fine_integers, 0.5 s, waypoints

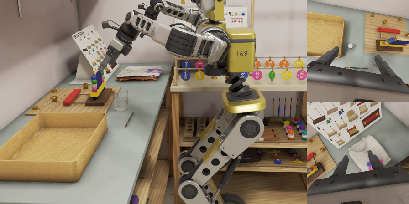R 404 -432 236, 52 -28 -81, -47 -88 0, 59. L 463 226 236, 58 -11 -81, -18 -98 0, 110. Base. Camera 180 1797 591, 7 -95 -31, -100 -6 -4
40393,-43237,23588,27669,-6908,9067,5883,46326,22641,23636,29219,-2695,9486,10983,0,0,0

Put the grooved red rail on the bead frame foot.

40475,-43165,23586,27672,-6894,9064,5883,46294,22763,23644,29215,-2690,9487,10983,1,-1,1536
